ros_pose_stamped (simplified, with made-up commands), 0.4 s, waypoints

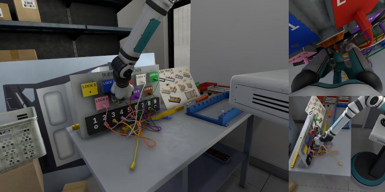R 626 438 163, 68 0 -73, -63 -50 -59, 25, tips 0 16 122, 11 1 146, -15 -21 75, 13 -15 97, -11 0 145. Base. Camera -130 504 386, 94 -23 -27, -26 -96 -7
pose: {position: {x: 0.6261, y: 0.4382, z: 0.1631}, orientation: {x: -0.807, y: 0.464, z: -0.315, w: 0.183}}
gripper: {position: 0.0252}
thumb: {thumb_x: 0.0000, thumb_y: 0.0164, thumb_z: 0.1222}
index: {index_x: 0.0115, index_y: 0.0006, index_z: 0.1461}
middle: {middle_x: -0.0149, middle_y: -0.0211, middle_z: 0.0746}
ring: {ring_x: 0.0128, ring_y: -0.0147, ring_z: 0.0970}
little: {little_x: -0.0113, little_y: 0.0000, little_z: 0.1452}
base: {forward: 0.0000, left: 0.0000, turn_left: 0.000}

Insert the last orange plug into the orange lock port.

pose: {position: {x: 0.6204, y: 0.4358, z: 0.1618}, orientation: {x: -0.807, y: 0.465, z: -0.315, w: 0.183}}
gripper: {position: 0.0319}
thumb: {thumb_x: 0.0000, thumb_y: 0.0277, thumb_z: 0.1032}
index: {index_x: -0.0044, index_y: 0.0007, index_z: 0.1371}
middle: {middle_x: -0.0131, middle_y: -0.0181, middle_z: 0.0897}
ring: {ring_x: 0.0120, ring_y: -0.0168, ring_z: 0.0932}
little: {little_x: 0.0044, little_y: 0.0006, little_z: 0.1360}
